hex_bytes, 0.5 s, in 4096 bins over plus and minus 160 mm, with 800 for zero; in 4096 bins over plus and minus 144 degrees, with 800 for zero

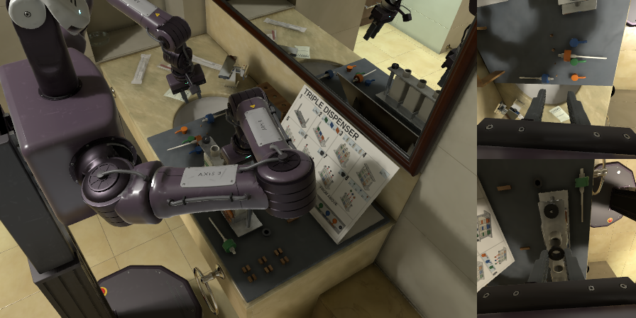R 11 855 747, -10 98 17, -88 0 -48, 25. L -144 850 1065, 11 95 28, -93 20 -31, 34. Base. Camera 1080, 1 73 68, 100 -1 0

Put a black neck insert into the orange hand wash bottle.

8077F78BE7FD8017F3FFF8058027FB800800800AFB800800800
